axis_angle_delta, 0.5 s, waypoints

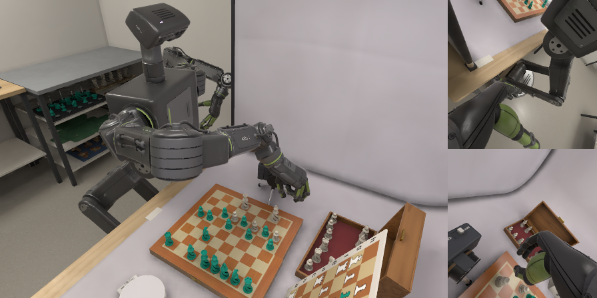R 486 -86 877, 0 0 -100, 100 9 0, 21, tips 15 29 124, 23 65 125, 6 66 125, -10 40 66, -21 39 59. L -15 347 855, -85 -20 -48, -49 63 60, 96, tips 15 12 123, 21 -106 124, 4 -106 125, -13 -107 122, -28 -104 102. Base. Camera 527 -740 1453, -30 78 -55, 94 35 -1

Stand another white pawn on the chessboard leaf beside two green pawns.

right position: 11.8 -0.9 -3.7; rotation: -0.01 -0.03 1.00 22.5; gripper: 2.1; thumb: 0.0 -0.1 0.0; index: 0.0 0.0 0.0; middle: 0.0 -0.2 0.0; ring: 0.0 0.0 0.1; little: 0.1 0.0 -0.1
left position: 0.0 0.0 0.0; rotation: 0.13 0.99 -0.10 0.1
base: 0.0 0.0 0.0
